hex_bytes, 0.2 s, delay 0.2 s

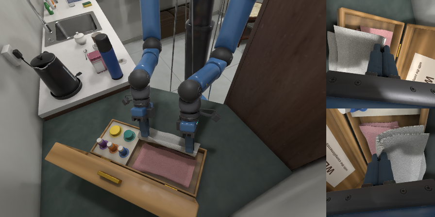R -122 553 287, -1 82 -57, 32 54 78, 4. L 54 553 215, -1 82 -57, -32 -55 -77, 5. Base. Camera 673, -7 80 60, 100 9 0

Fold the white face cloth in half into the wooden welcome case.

85078794D8187F77FFFFF7B987894F7E18027FAED2800800800
